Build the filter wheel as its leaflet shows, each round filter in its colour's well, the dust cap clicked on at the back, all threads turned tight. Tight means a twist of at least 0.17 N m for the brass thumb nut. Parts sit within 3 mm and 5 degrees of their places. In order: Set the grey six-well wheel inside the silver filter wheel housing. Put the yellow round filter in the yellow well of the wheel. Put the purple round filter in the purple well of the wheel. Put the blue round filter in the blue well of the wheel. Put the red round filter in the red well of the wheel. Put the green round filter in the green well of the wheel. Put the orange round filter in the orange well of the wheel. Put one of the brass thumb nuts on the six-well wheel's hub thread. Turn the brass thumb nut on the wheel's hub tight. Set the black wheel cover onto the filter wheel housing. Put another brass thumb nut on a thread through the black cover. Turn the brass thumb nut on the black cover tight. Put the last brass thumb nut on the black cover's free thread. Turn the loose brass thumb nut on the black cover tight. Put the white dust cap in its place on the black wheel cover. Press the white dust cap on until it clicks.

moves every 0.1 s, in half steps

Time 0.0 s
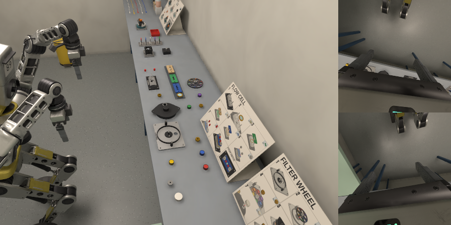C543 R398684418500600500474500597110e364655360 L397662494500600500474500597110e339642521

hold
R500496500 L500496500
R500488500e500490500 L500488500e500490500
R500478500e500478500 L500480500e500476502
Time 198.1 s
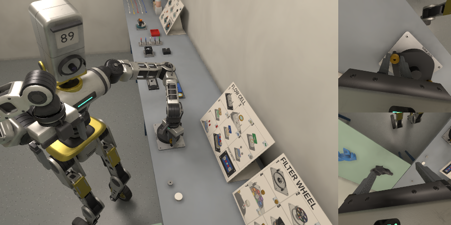C543 R433632351500600500555500583110e367604338 L511735447500600500446500584024e502674519

L500500500500602500500e504488501
L500500500500602500500
L500500500500602500500
L500500500500602500500
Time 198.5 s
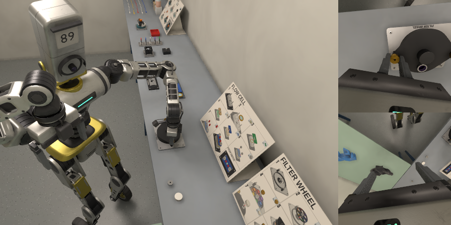C543 R433632351500600500555500583110e367604338 L511735447500600500520500598024e502672518

L500500500500602500500
L500500500500602500500
L500500500500602500500
L500500500500602502500e504486499
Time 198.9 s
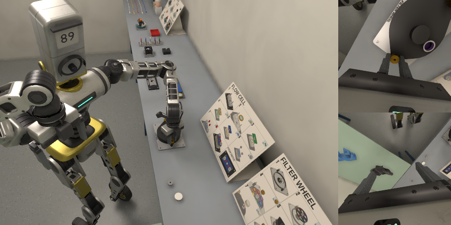C543 R433632351500600500555500583110e367604338 L511735447500600500583500556024e502672518

L500500502500602502500
L500500502500602500500
L500500500500602500500
L500500500500602500500
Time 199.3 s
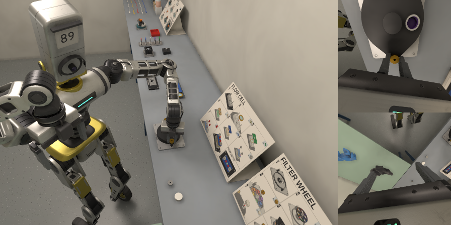C543 R433632351500600500555500583110e367604338 L511735447500600500598500481024e503670518

L500500500500602500500
L500500502500602500500
L500500502500602500500
L500500502500602500500
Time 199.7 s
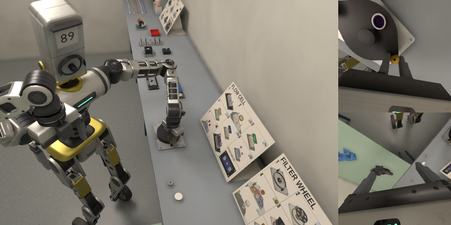C543 R433632350500600500555500583110e367604338 L511735447500600500557500418024e503669518

L500500500500604500500e504486499
L500500500500604500500
L500500500500602500500
L500500500500602500500
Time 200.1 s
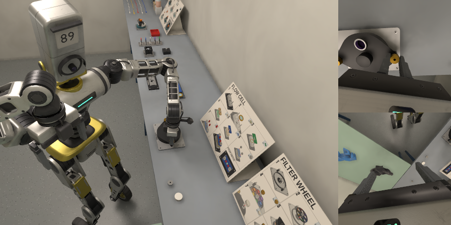C543 R433632351500600500555500583110e367604338 L511735447500600500482500402024e504667518

L500500500500602500500
L500500500500602500500
L500500500500602500500
L500500500500598500500
